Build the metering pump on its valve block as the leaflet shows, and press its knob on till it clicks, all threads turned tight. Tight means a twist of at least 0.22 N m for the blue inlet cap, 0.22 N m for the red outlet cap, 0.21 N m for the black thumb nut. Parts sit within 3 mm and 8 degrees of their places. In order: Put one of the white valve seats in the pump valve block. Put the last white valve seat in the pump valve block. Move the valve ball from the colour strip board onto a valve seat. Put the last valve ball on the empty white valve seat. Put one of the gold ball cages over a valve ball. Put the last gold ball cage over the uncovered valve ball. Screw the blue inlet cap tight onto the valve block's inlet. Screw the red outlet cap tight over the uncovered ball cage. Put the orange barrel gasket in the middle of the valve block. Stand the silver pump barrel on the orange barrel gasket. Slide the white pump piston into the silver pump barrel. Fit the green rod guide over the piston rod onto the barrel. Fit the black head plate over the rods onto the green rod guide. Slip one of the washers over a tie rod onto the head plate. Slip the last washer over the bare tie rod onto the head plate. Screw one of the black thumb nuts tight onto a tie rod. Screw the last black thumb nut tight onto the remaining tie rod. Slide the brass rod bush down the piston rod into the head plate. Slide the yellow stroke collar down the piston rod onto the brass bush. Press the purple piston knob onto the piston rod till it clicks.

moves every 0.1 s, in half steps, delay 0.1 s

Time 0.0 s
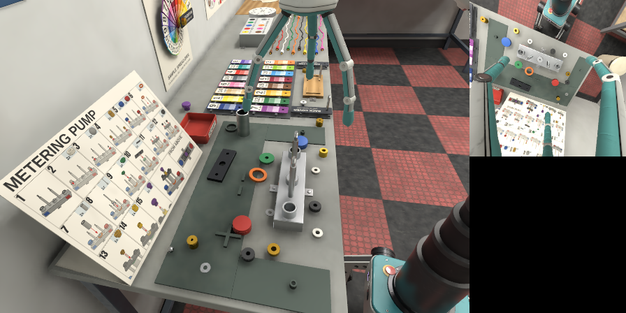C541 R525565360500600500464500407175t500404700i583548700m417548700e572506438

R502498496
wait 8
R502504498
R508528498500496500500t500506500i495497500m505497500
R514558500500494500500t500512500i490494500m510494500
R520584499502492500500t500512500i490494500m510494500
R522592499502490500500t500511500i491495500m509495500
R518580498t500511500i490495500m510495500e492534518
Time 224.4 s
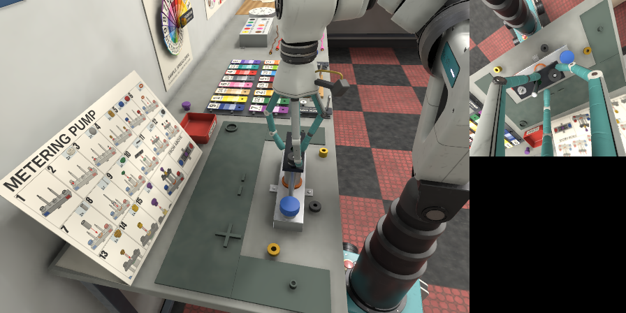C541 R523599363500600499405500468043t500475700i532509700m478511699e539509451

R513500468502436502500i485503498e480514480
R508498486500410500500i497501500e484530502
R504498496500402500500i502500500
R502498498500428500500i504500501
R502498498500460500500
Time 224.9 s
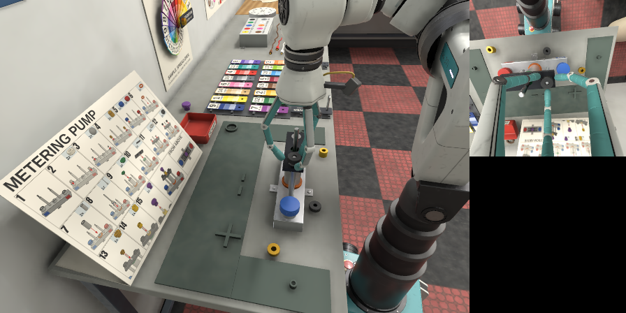C541 R525599359500600500431500427037t500475700i520513699m478513699e536512449

hold
hold
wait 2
Rt500506500i495497500m504498500
R500498498500504500500
R500498498500508500500t500506500
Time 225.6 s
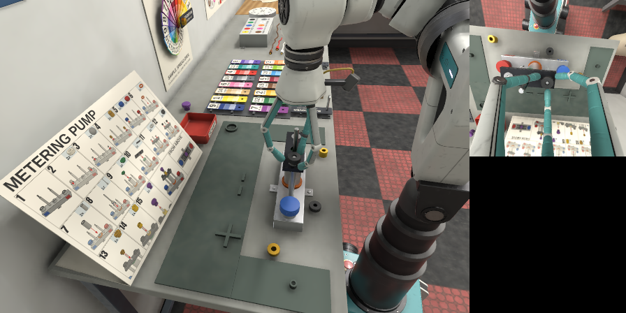C541 R525599359500600499440500420036t500476700i521512700m479512699e535514449

R500498498500512500500t500506500i495497500m504498500
R502500496502518500500t500501500
R502500496502524500500i499500500m504498500
R500500496500534500500t500506498i495497498m503498499
R502500496500544500500t500514496i486493495m511493496
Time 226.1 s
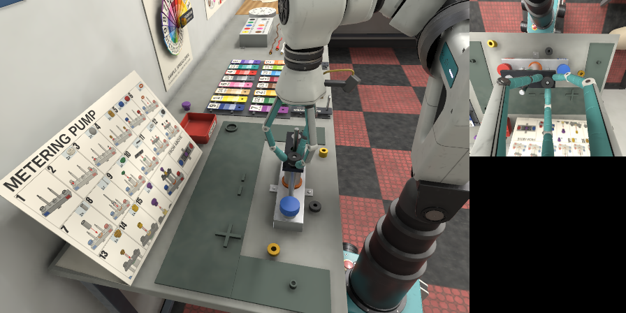C541 R525599359500600500432500426025t500481700i516509700m484510700e535513449

R502498498500554500500t500521493i477488491m520487492
R500498496500558502500t500523492i474488489m522484490
R500498496500560502500t500521492m521482490e514474498
R500498496500560500500i473491489m519480490
R500498496500560500500i472492490
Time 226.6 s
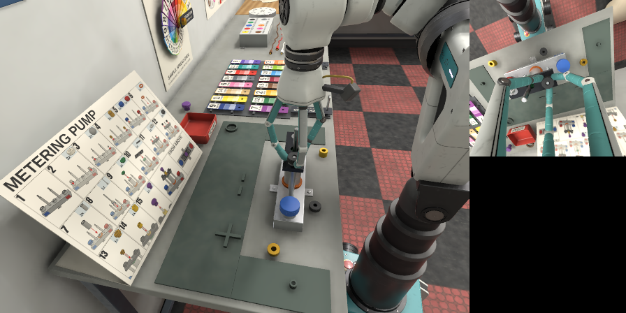C541 R525600359500600500409500459022t500484699i516505699m487513699e537508448

R500498496500558500500t500520493i472493490m518478490
R500498496500554500500
R500498496500550500500i471494490m518477490
R500498496500540500500
R500498496500528500500i471495489m518477490
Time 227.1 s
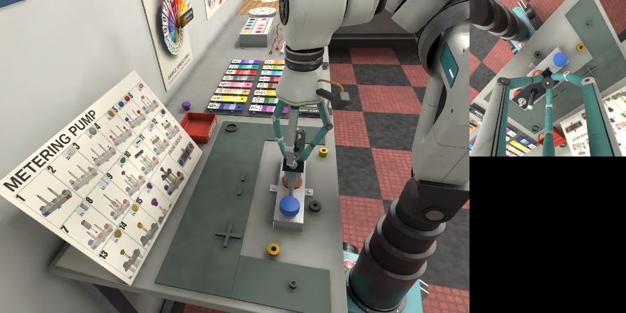C541 R525600359500600500400500493021t500484699i516506699m486512699e539505447

R500498496500520500500
R500498496500516500500i470496489m517476489
R500498498500516500500e508490500
R500498498500514500500m517475489
R500498498500514500500
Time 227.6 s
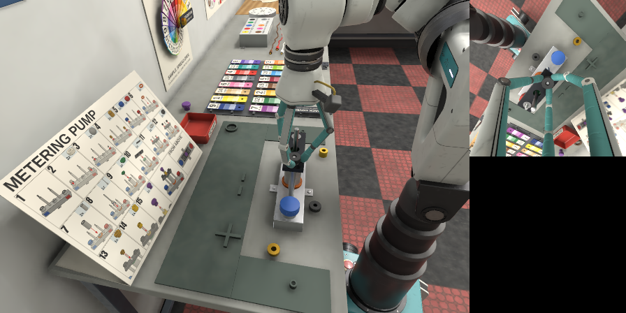C541 R525600359500600500401500510021t500483699i515506699m486512699e540503446

R500498496500514500500i470497489m516474489
R500498496500514500500
R500498496502514500500i469498489m516473489
R502498496500500500500
hold
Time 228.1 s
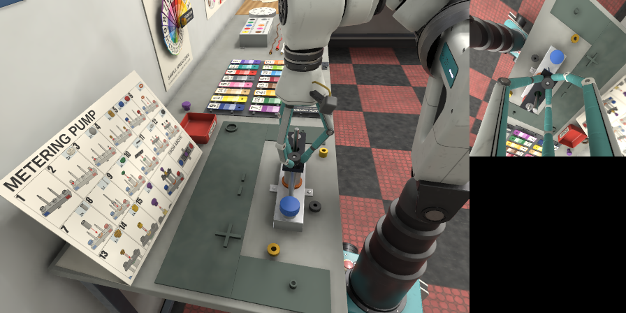C541 R525600359500600500402501519021t500484699i515507699m485509699e541502445

hold
R500498498
hold
Rt501518494i473494490m520480490
Rt500509497i487498496m509489496
Rt500501500i500500501m500501500
R500496498t500499500i501501500m499500500
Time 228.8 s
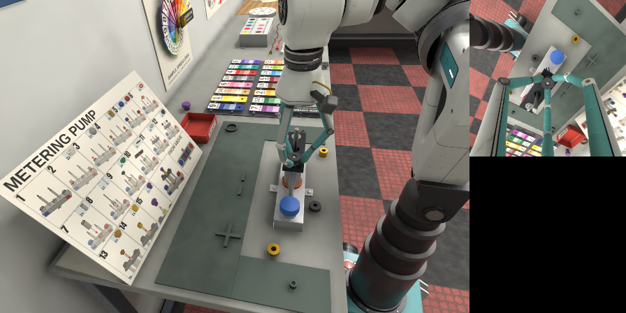C541 R525600359500600499401501516022t500483699i515507699m484509699e540502446

Rt500499500i501502500m498500500
R502480496t500498499i501502499m498500500
R502456496t500498500i502502500m497501500
R502430496t500494500i505503500m495503500
R502414498m497502500
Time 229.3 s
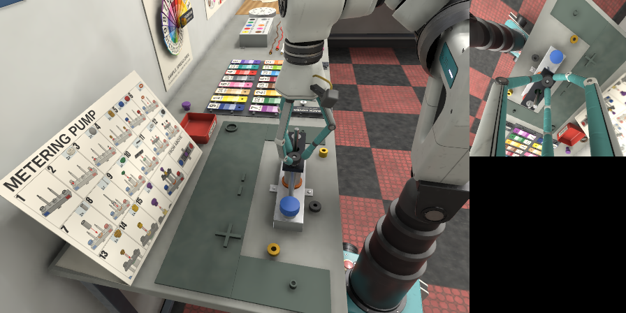C541 R525594359500600499401500516031t500478699i519510699m480511699e542500446

R502426498i503502500
R502452498
hold
hold
hold
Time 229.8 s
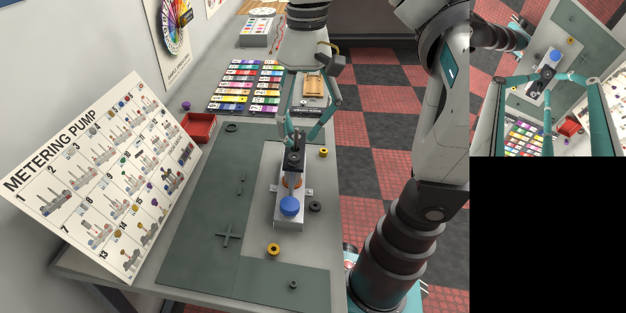C541 R525585359500600499401500516038t500475699i522512700m478512699e545497447

hold
B499500500
B491497500
B477493500
B462488500
B451484500
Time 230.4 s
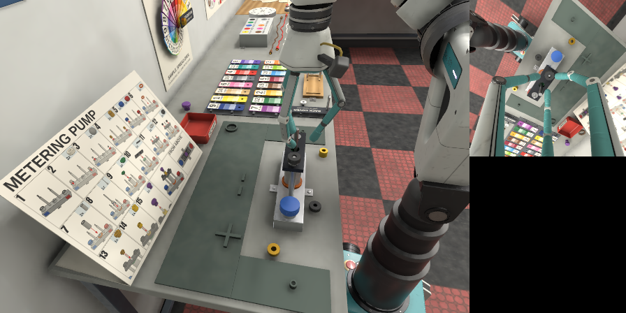C541 R528585358501600499401501516038t500475699i522512700m478512699e549497447

B444482501
B442481501
B445483501
B453486500
B466490500
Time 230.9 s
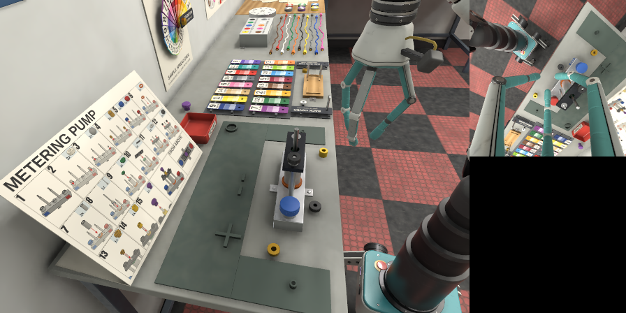C541 R560584357500600499401500516038t500475699i522512700m478512699e582497445

B481495500
hold
hold
hold
hold
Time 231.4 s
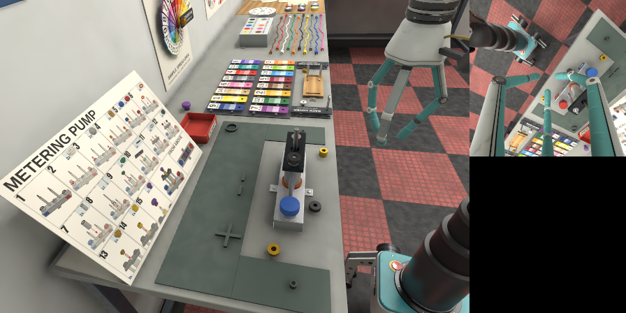C541 R566585356501600499401501516038t500475699i522512700m478512699e586497444

hold
hold
hold
hold
hold
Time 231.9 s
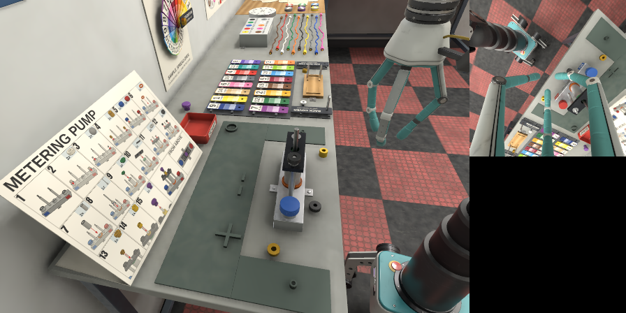C541 R567585356500600499401501516038t500475699i522512700m478512699e587497444

R486522496500500502500t500501500i498499500m501500500
R470548495502502506500i500501500
R452578491502502508500
R440596489502502510500i501501500
R434606487502502512500
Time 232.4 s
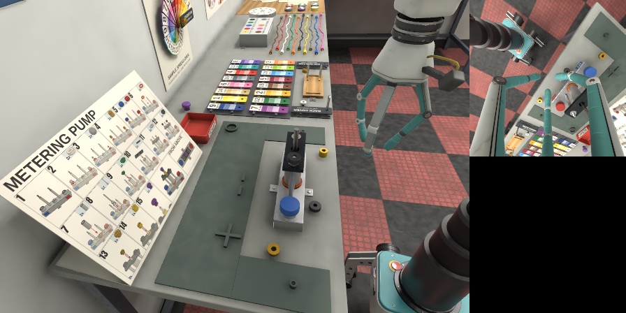C541 R561593356498600500401498517037t500476699i521513700m479512699e584500443

R432612489502502512500e453550471
R432614489502502514500e455550469
R432612489502502514500e457550469
R438602489502502512500
R446588491502502510500
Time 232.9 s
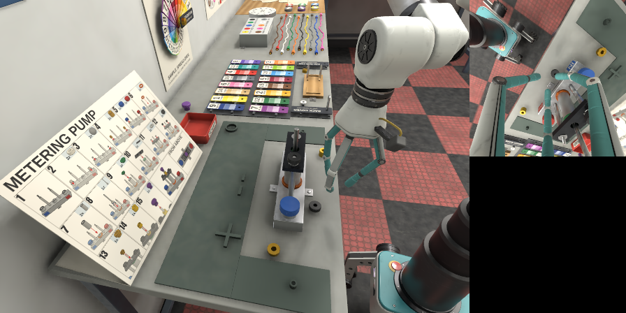C541 R546616354490600502402490518037t500476699i521513700m479512699e574510436

R462566499
R478550506
R490530508
R496518506
hold
